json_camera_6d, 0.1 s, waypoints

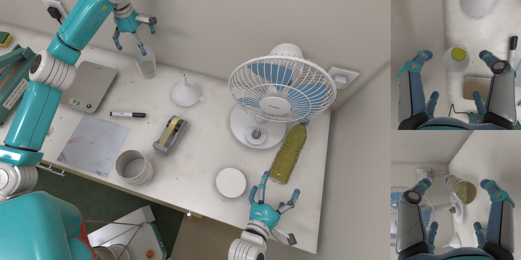R 237 182 690, 53 -59 61, -70 10 70, 116, tips 0 -65 123, 64 0 123, 0 64 123, -65 0 124. L -203 -312 791, 5 28 96, 47 84 -27, 110, tips 0 62 123, 62 0 123, 0 -62 123, -62 0 123. Camera 1660, -1 -41 -91
{"right": {"position": [0.237, 0.182, 0.690], "rotation": [0.477, 0.798, 0.368, -0.704, 0.096, 0.704], "gripper": 0.116, "thumb": [0.000, -0.065, 0.123], "index": [0.064, 0.000, 0.123], "middle": [0.000, 0.064, 0.123], "ring": [-0.065, 0.000, 0.124]}, "left": {"position": [-0.203, -0.312, 0.791], "rotation": [0.879, -0.468, 0.091, 0.474, 0.837, -0.273], "gripper": 0.110, "thumb": [0.000, 0.062, 0.123], "index": [0.062, 0.000, 0.123], "middle": [0.000, -0.062, 0.123], "ring": [-0.062, 0.000, 0.123]}}

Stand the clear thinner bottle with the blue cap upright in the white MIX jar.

{"right": {"position": [0.243, 0.176, 0.696], "rotation": [0.475, 0.798, 0.372, -0.707, 0.094, 0.701], "gripper": 0.116, "thumb": [0.000, -0.065, 0.123], "index": [0.064, 0.000, 0.123], "middle": [0.000, 0.065, 0.123], "ring": [-0.065, 0.000, 0.124]}, "left": {"position": [-0.204, -0.312, 0.790], "rotation": [0.880, -0.467, 0.090, 0.473, 0.837, -0.275], "gripper": 0.110, "thumb": [0.000, 0.061, 0.123], "index": [0.061, 0.000, 0.123], "middle": [0.000, -0.061, 0.123], "ring": [-0.062, 0.000, 0.123]}}
